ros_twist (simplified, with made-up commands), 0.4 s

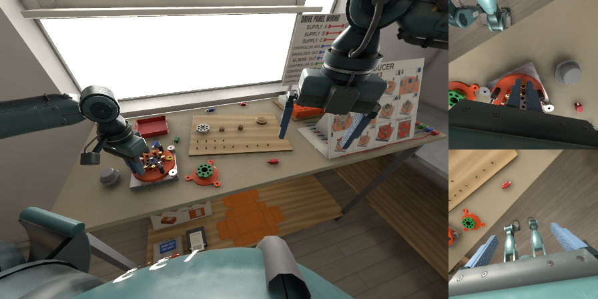R 408 -86 219, 0 0 -100, 0 -100 0, 110. L 339 345 59, 0 0 -100, 14 99 0, 11. Base. Camera 109 22 426, 71 19 -68, 26 -97 0

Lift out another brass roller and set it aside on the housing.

right_twist: {linear: {x: 0.000, y: 0.000, z: 0.000}, angular: {x: 0.00, y: 0.00, z: 0.00}}
right_gripper: {position: 0.110}
left_twist: {linear: {x: 0.001, y: 0.000, z: -0.008}, angular: {x: 0.00, y: 0.00, z: 0.00}}
left_gripper: {position: 0.026}
cmd_vel: {linear: {x: 0.000, y: 0.000}, angular: {z: 0.000}}
